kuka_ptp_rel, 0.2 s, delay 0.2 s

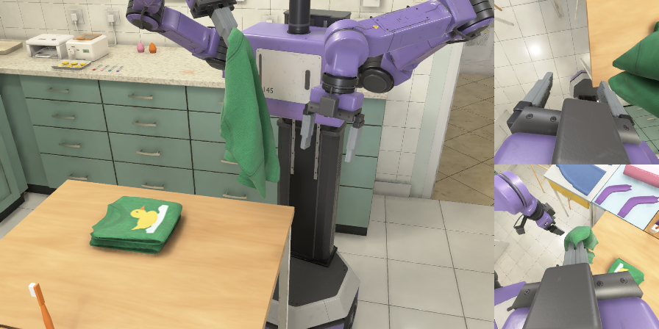R joints 125 28 97 83 -36 -84 30, 508 30 1274, 32 62 -71, 86 -51 -5, 3. L joints 154 44 39 105 -28 -89 58, 499 239 1067, 15 -5 -99, -11 -99 3, 88. Torso joints 691. Base. Camera 1318 470 1504, -78 -40 -49, -45 90 -2

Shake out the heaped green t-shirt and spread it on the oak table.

R: PTP_REL {A1 2.78, A2 -1.22, A3 -3.10, A4 0.21, A5 -2.38, A6 0.37, A7 8.62}
R: GRIP(0.0)
L: PTP_REL {A1 0.40, A2 3.88, A3 0.29, A4 3.87, A5 -6.54, A6 4.89, A7 -2.23}
L: GRIP(84.0)
